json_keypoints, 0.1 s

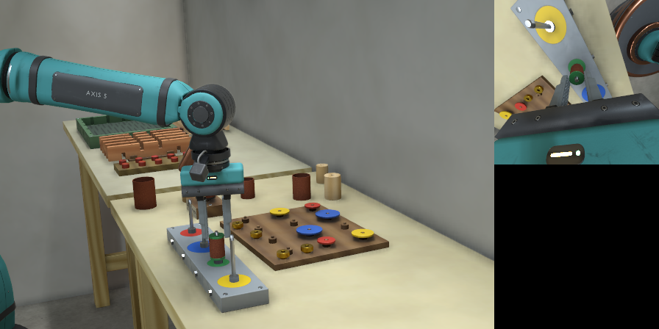R 502 -201 91, 0 0 -100, -99 17 0, 29. Camera 338 -1430 517, 18 95 -24, 98 -19 -5
{"arm": {"points": [502.2, -200.2, 210.9, 526.4, -205.0, 91.0, 478.4, -196.6, 90.9]}}

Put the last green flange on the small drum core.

{"arm": {"points": [502.3, -200.2, 210.1, 532.2, -206.0, 90.1, 472.5, -195.5, 90.0]}}
